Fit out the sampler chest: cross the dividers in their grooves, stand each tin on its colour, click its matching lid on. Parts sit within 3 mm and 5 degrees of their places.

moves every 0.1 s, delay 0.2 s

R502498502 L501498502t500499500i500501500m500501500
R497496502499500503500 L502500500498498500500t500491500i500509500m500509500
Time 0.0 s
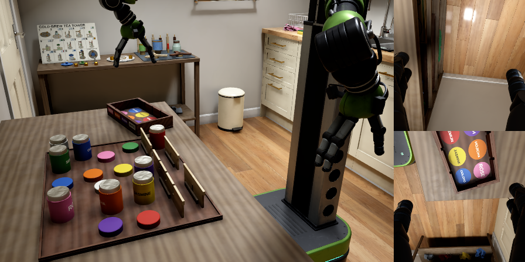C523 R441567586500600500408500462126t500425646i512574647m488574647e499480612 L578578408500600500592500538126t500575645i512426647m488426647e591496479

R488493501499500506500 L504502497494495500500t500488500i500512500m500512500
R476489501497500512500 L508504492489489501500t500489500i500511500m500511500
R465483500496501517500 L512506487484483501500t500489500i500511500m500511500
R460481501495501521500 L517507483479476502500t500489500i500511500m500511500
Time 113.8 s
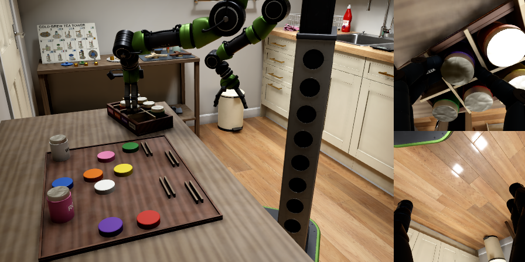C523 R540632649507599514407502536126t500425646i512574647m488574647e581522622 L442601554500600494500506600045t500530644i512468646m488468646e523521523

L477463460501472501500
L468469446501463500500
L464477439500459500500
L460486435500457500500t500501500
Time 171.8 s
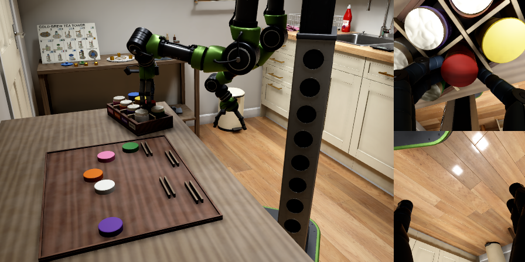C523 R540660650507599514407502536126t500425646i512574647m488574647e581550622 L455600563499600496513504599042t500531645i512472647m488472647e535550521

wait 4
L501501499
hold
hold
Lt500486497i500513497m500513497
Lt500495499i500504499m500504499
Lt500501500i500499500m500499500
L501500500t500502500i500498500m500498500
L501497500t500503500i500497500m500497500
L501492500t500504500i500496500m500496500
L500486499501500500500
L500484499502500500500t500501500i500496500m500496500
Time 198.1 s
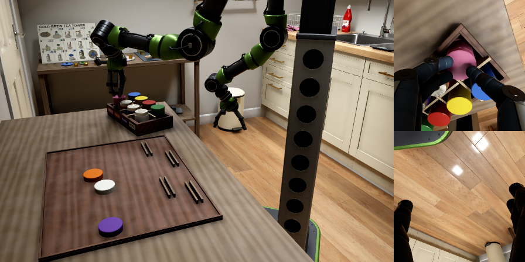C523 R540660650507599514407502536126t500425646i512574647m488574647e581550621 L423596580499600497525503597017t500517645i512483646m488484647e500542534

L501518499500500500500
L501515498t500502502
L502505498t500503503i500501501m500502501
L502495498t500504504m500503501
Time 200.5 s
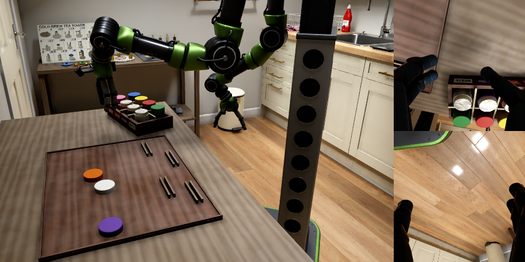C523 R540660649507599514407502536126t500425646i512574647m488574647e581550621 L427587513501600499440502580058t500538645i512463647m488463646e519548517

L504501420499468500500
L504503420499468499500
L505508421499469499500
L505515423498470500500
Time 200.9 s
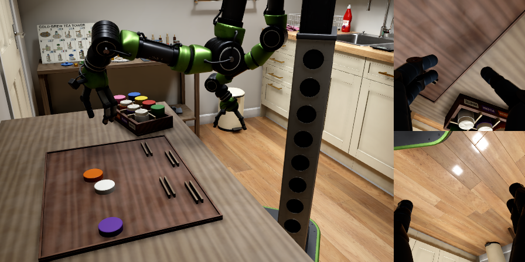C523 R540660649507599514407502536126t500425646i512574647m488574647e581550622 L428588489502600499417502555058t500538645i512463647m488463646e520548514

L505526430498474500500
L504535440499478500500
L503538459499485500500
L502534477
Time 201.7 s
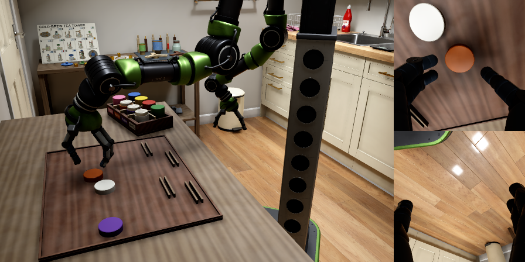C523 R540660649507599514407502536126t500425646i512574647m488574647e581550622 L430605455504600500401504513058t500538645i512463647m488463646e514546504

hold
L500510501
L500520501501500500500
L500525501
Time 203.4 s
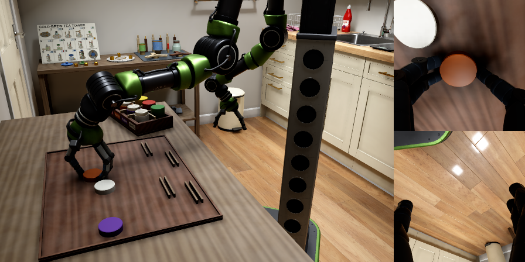C523 R540660649507599514407502536126t500425646i512574647m488574647e581550622 L429614455504600500401504513042t500529644i512470646m488470646e514546503

L501484503t500468486i500530490m500530490
L501469507500502501500t500469488i500529491m500528491
L501453519500508501500t500470488i500527491
L502444535500514500500t500471489i500527492m500527492
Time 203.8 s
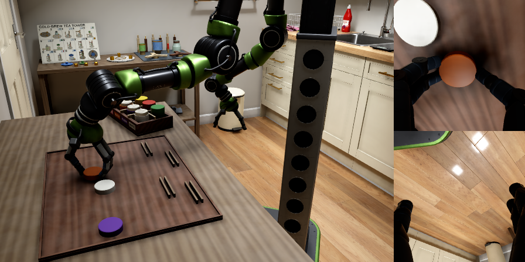C523 R540660649507599514407502536126t500425646i512574647m488574647e581550622 L429610455503600500401503514041t500528643i512470646m488470646e514546504

L502447554500521499500i500526492m500526492
L502456567500526499500
L503469577500531499500t500472490
L503478582501534500500m500525492
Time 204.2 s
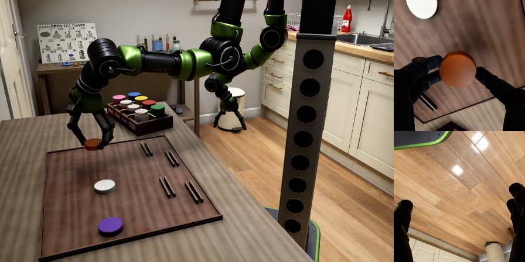C523 R540660649507599514407502536126t500425646i512574647m488574647e581550622 L429594468503600499405503530041t500528643i512470646m488470646e517547508

L503487584501536500500t500473490
L503493585501538500500i500525492
L503497585501538499500
L503498586501539499500
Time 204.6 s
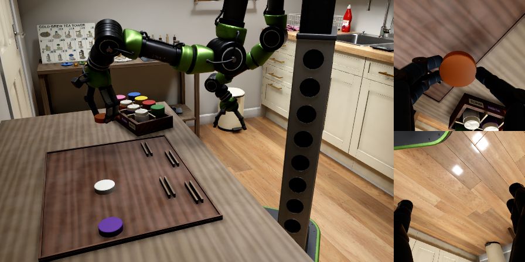C523 R540660649507599514407502536126t500425646i512574647m488574647e580550622 L430586499502600497428504569041t500528644i512470646m488470646e522549515

L503500586501539499500
L503500586501539500500
L504502586501539500500
L503504585501539500500
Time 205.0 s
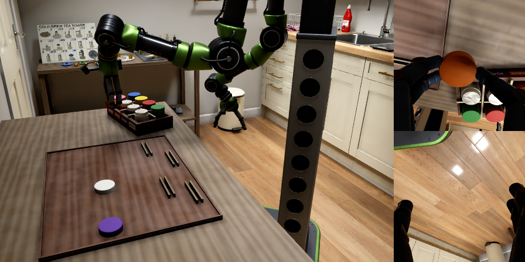C523 R540660649507599514407502536126t500425646i512574647m488574647e581550622 L431586524502600496461505592041t500528643i512470646m488470646e521549518

L503507583501537500500
L503511577501534500500
L503516561501526500500
L502519542501518500500
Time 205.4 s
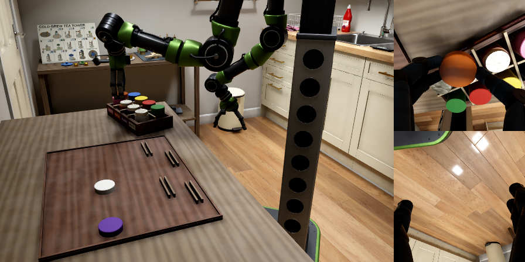C523 R540660649507599514407502536126t500425646i512574647m488574647e581550622 L432588553500600495505505600041t500528643i512470646m488470646e516548523

L502515523501510500500
hold
hold
L501500500
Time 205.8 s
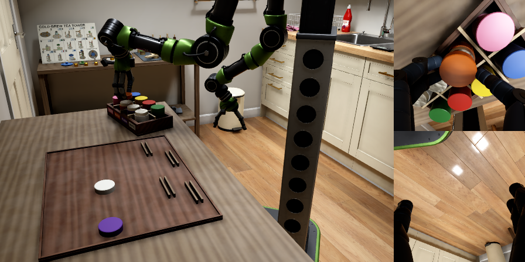C523 R540660650507599514407502536126t500425646i512574647m488574647e581550621 L433593567499600495525505597041t500528643i512470646m488470646e511546528

hold
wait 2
L501502499
L501505499
L501507499
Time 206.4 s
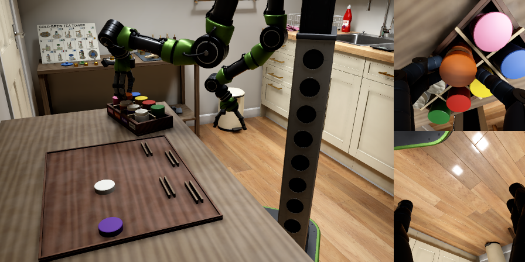C523 R540660650507599514407502536126t500425646i512574647m488574647e581550621 L433594567499600496526504596041t500528643i512470646m488470646e511546528

L501508499
L501507500
L501507500
L500506500
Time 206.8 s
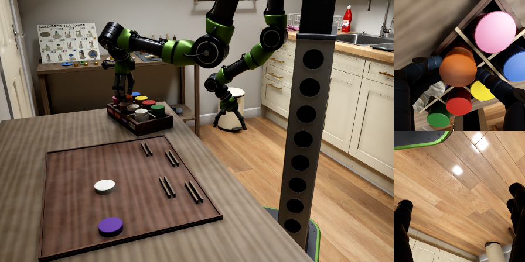C523 R540660650507599514407502536126t500425646i512574647m488574647e581550621 L433596567499600496526504597041t500528643i512470646m488470646e511546528

L501507500
L501506500
L501504500t500473491
hold
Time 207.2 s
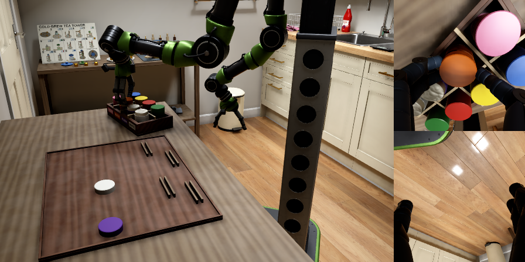C523 R540660650507599514407502536126t500425646i512574647m488574647e581550621 L433599567499600496526504597041t500528643i512470646m488470646e512546528

hold
L501500499
hold
hold
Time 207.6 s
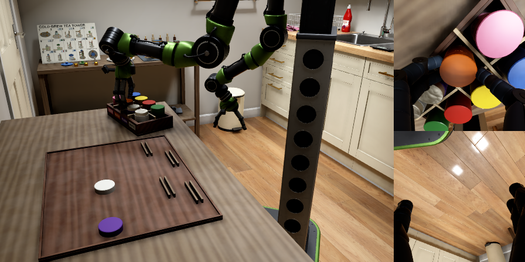C523 R540660650507599514407502536126t500425646i512574647m488574647e581550621 L433600567499600496526504596041t500529644i512471646m488471646e512546528

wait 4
L501501499t500486497i500513497m500512497
Lt500501500i500501500m500501500
Lt500501500i500499500m500499500
L501500500t500502500i500497500m500497500
L501496500t500502500i500497500m500497500
L501492500
L500486499501500500500i500498500
L500484498t500501500m500498500
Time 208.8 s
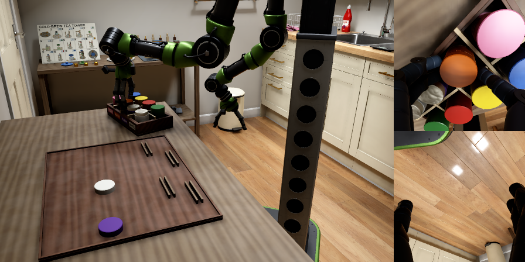C523 R540660650507599514407502536126t500425646i512574647m488574647e581550622 L433600567499600496526504596048t500533644i512468646m488468646e512546528

L500487498501500499500t500502501
Li500499501m500498501
Lt500502501
hold
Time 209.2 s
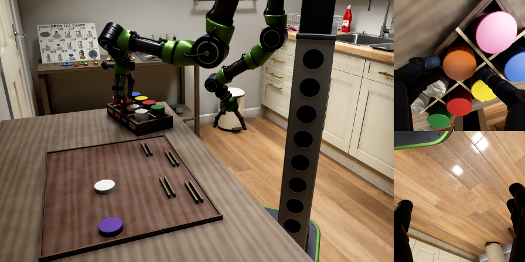C523 R540660649507599514407502536126t500425646i512574647m488574647e581550621 L433595567499600497526503597051t500534645i512466646m488466646e511546528

hold
Lt500482500i500518500m500518500
hold
Lm500516500
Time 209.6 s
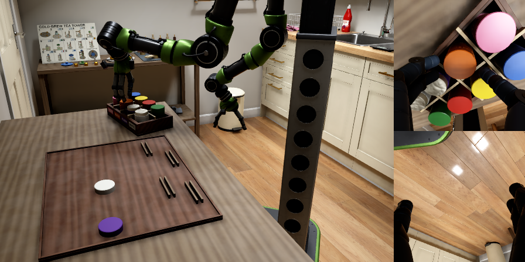C523 R540660650507599514407502536126t500425646i512574647m488574647e581550621 L432595567500600497526503597048t500533646i512468647m488467647e511546528

hold
hold
hold
hold
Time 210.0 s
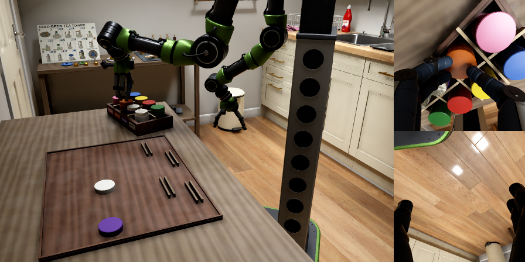C523 R540660650507599514407502536126t500425646i512574647m488574647e581550621 L432595567500600497526503597018t500518645i512483647m488483647e511546528

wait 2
L501505499
L501510499501500501500
L502515499
L502517499
L501518499t500500502i500501500m500502500
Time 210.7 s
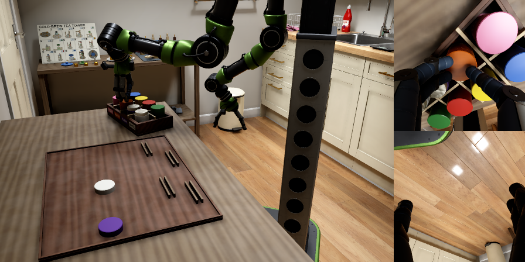C523 R540660650507599514407502536126t500425646i512574647m488574647e581550621 L432596567499600498526502597017t500517645i512483647m488483647e511546528

L501515499
L501506499t500501503i500502500m500504500
L501496498t500502503i500503500m500505500
L501494498t500504504m500506500
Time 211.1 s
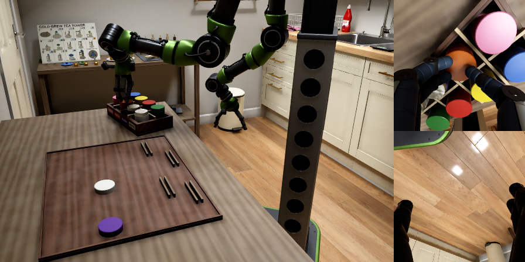C523 R541660649507599514407501536126t500425646i512574647m488574647e580550622 L433596567498600499526502597017t500516645i512483647m488482647e511546528

Lt500505503i500501500m500501500
Lt500504500i500499500m500498500
Lt500502497m500497500
Lt500498497
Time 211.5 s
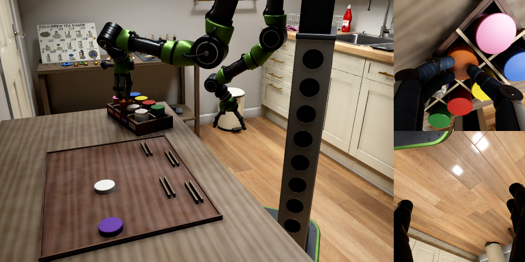C523 R540660650507599514407502536126t500425646i512574647m488574647e581550621 L432595567499600498526502597017t500520649i512485647m488486647e511546527

Li500499500
Lt500497499m500499500
L499499500
Lt500499500
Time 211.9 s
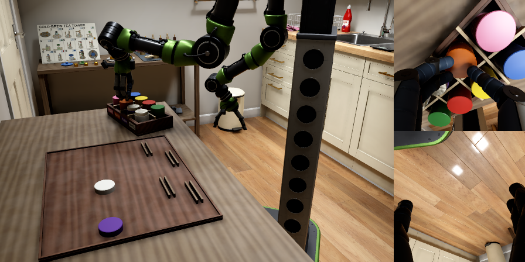C523 R540660650507599514407502536126t500425646i512574647m488574647e581550621 L433595567499600498526502597017t500518646i512484647m488484647e512546527

hold
hold
L502492490500497500500t500504500i500496500m500496500
L504484478500493500500t500512500i500487500m500487500
L506481457500486500500t500520500i500479500m500479500
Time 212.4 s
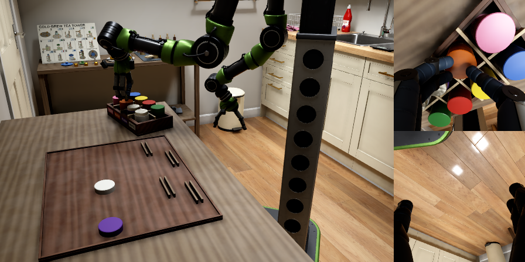C523 R540660650507599514407502536126t500425646i512574647m488574647e581550621 L432595567499600498526502597017t500518646i512484647m488484647e511546527

L509483440500481500500t500517500
L511489428500477500500
L512492423499474500500
L512495421499472499500
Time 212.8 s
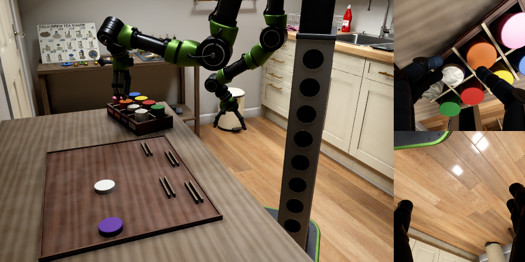C523 R540660650507599514407502536126t500425646i512574647m488574647e581550621 L434589551499600498509502600054t500536646i512465647m488465647e518548522

L511497421499471499500
L511498420499471500500
L511499420499471500500
L511499420499470500500
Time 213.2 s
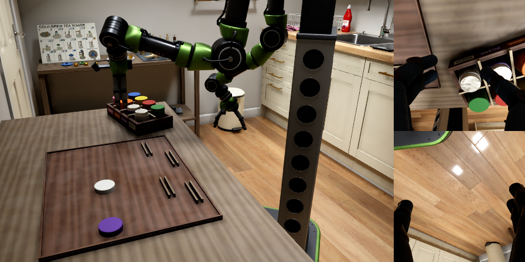C523 R540660649507599514407502536126t500425646i512574647m488574647e581550621 L437587528501600498481502598059t500538646i512463647m488463647e524549519

L512500420499470500500
L512500420499470500500
L511500420499471500500
L511500420498472499500
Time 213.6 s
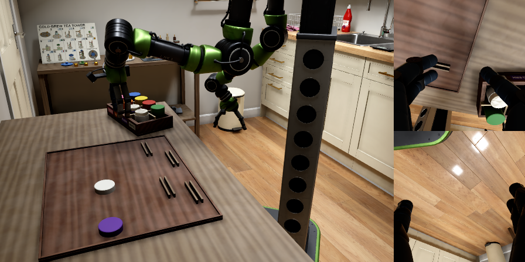C523 R540660649507599514407502536126t500425646i512574647m488574647e581550622 L441587497501600499444502583059t500538646i512463647m488463647e527549516

L511500420498472499500
L511499419499473500500
L511499419499474500500
L511499419499476500500
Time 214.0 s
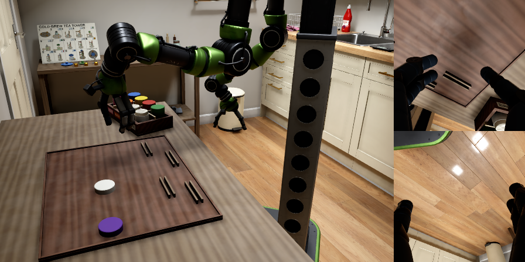C523 R540660649507599514407502536126t500425646i512574647m488574647e580550622 L445587470503600499420503560059t500538646i512463647m488463647e524548510

L512500420499476499500
L512501420499477500500
L511503420499478500500
L511508421499480500500
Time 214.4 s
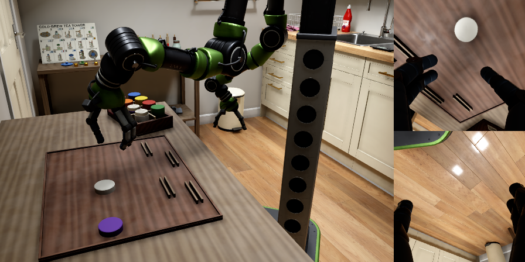C523 R540660649507599514407502536126t500425646i512574647m488574647e580550622 L447587445503600500407503537059t500538646i512463647m488463647e519546502

L511514423499482500500
L510525431499484500500
L509534441498486500500
L506537460498491500500
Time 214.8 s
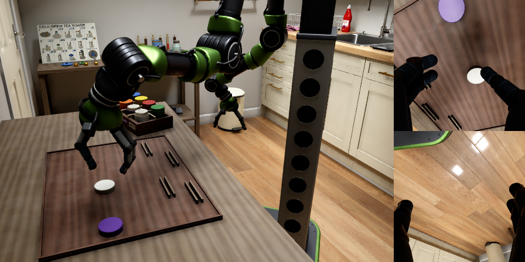C523 R540660649507599514407502536126t500425646i512574647m488574647e580550622 L451591415503600501401503511059t500538646i512463647m488463647e513539483

L504534478499495500500
L502522492499498500500
hold
L500502500
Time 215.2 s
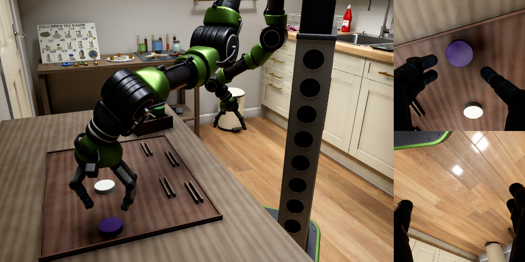C523 R540660649507599514407502536126t500425646i512574647m488574647e580550622 L453602401504600501400504500059t500538646i512463647m488463647e511535476

L500500501
hold
L501501501
L501510501
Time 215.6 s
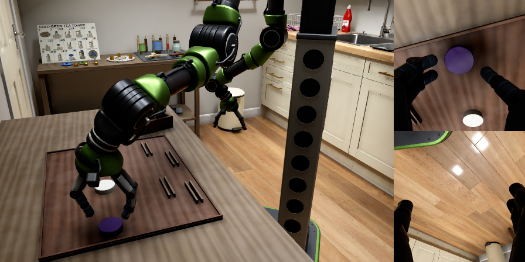C523 R540660649507599514407502536126t500425646i512574647m488574647e580550622 L453605401504600500400504499059t500538646i512463647m488463647e511534475

L501520501500501500500
L501523501
L501520501
L501512501
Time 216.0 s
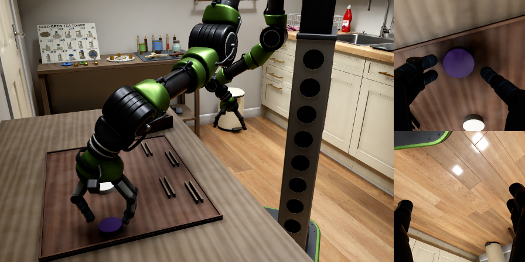C523 R540660649507599514407502536126t500425646i512574647m488574647e580550622 L453609401504600500400504500059t500538646i512463647m488463647e510534474

hold
hold
Lt500501500
hold
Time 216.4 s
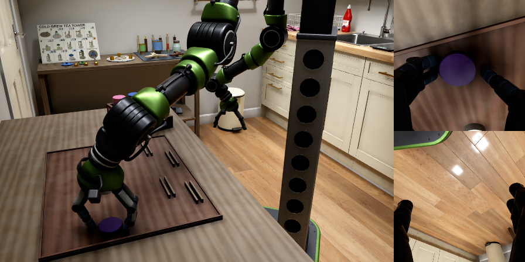C523 R540660649507599514407502536126t500425646i512574647m488574647e580550622 L453614401504600500400504500058t500538645i512463647m488463647e510532473

Lt500496500i500504500m500504500
Lt500495500i500510500m500510500
Li500506500m500510500
Lt500495500i500505500m500505500
Lt500495500i500504500m500504500
Lt500495500
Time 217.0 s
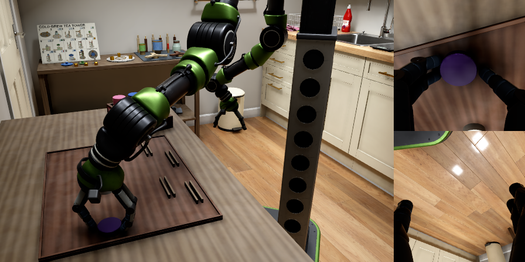C523 R540660649507599514407502536126t500425646i512574647m488574647e580550622 L453614401503600500400503500049t500535645i512469647m488469647e510532473

Lt500493499i500505499m500507499
Lt500479494i500516496m500517495
L502498501t500467486i500525491m500526490
L501486502t500469488i500523492m500524491
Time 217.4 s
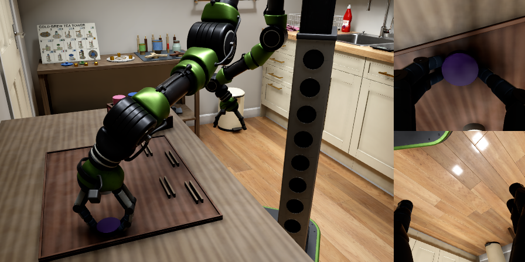C523 R540660649507599514407502536126t500425646i512574647m488574647e580550622 L453614401503600500400503500044t500533645i512471647m488472647e510532473

L500470506500501500500t500472490m500524492
L499453519500504500500t500475492i500522493m500523493
L498445535500507500500t500477493i500521494m500522494
L497447553500511500500i500520494m500521494
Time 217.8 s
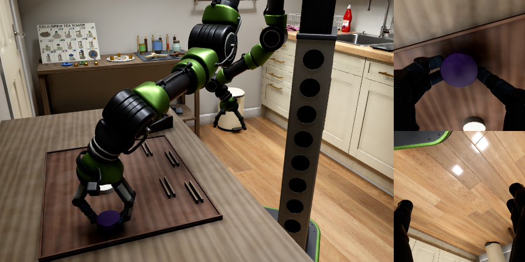C523 R540660649507599514407502536126t500425646i512574647m488574647e580550622 L453608402503600500400503501041t500530644i512472646m488473646e510534474

L496455566500514500500t500478493
L495468575500517500500t500478494i500519495m500520494
L495478580501519500500t500479494
L494487582501521500500
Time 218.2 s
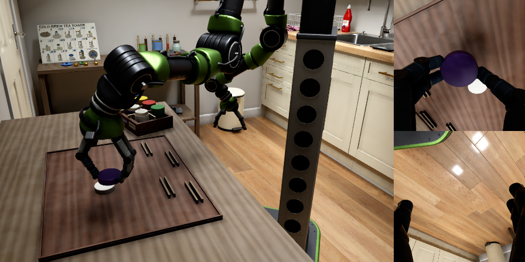C523 R540660649507599514407502536126t500425646i512574647m488574647e580550622 L451590423503600499401503516041t500530644i512472646m488472647e516543491

L494492583501523500500
L494496584501524500500
L495498585501525499500
L495500585501526499500
